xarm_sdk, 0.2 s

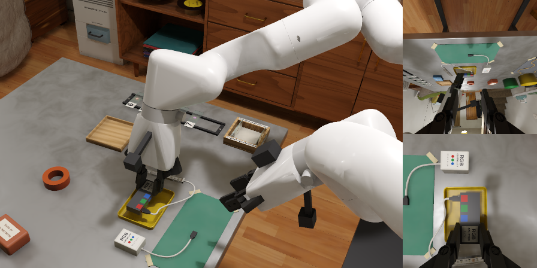R 586 73 49, -3 32 -95, 100 10 1, 31. L 371 102 163, 66 9 -74, -8 100 5, 40. Camera 186 616 745, 35 -68 -64, -87 -49 5
right.set_servo_cartesian([585.7, 73.5, 48.5, 179.7, -18.7, 95.7])
right.set_gripper_position(297)
left.set_servo_cartesian([371.1, 102.2, 162.8, 176.3, 41.8, -178.0])
left.set_gripper_position(381)

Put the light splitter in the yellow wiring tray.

right.set_servo_cartesian([585.3, 73.2, 39.9, 179.7, -18.7, 96.1])
right.set_gripper_position(0)
left.set_servo_cartesian([371.0, 102.2, 162.8, 176.3, 41.8, -178.0])
